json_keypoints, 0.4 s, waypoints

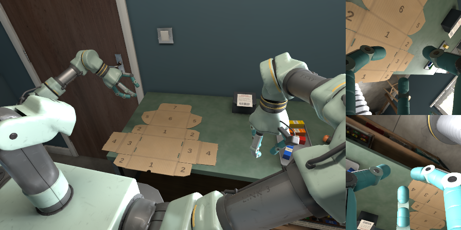R 352 -398 1100, 0 0 -100, 0 100 0, 31, tips 0 -29 146, 18 10 144, -18 10 144. L 653 160 1054, 25 -59 -77, 87 -20 44, 58, tips 0 39 146, 32 -18 146, -31 -18 146. Base. Camera -129 -316 1580, 74 27 -61, 28 -96 -9
{"right": {"points": [351.9, -397.9, 1220.2, 351.7, -423.0, 1100.2, 351.8, -372.1, 1100.3], "thumb": [0.0, -29.2, 145.5], "index": [17.8, 10.3, 144.2], "middle": [-17.8, 10.4, 144.2]}, "left": {"points": [622.8, 230.9, 1145.7, 687.2, 152.2, 1070.8, 618.6, 168.2, 1036.2], "thumb": [0.0, 38.9, 146.5], "index": [31.8, -18.0, 146.4], "middle": [-31.5, -18.0, 146.4]}, "base": [0.0, 0.0, 0.000]}

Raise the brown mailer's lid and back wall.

{"right": {"points": [351.8, -397.8, 1220.3, 351.7, -427.3, 1100.2, 351.7, -367.5, 1100.4], "thumb": [0.0, -29.2, 146.5], "index": [23.8, 14.3, 146.2], "middle": [-23.8, 14.3, 146.2]}, "left": {"points": [653.5, 275.7, 1130.4, 739.6, 206.3, 1067.7, 664.3, 195.3, 1032.5], "thumb": [0.0, 39.5, 146.8], "index": [34.9, -19.8, 147.0], "middle": [-34.5, -19.8, 147.0]}, "base": [0.0, -0.1, 0.000]}
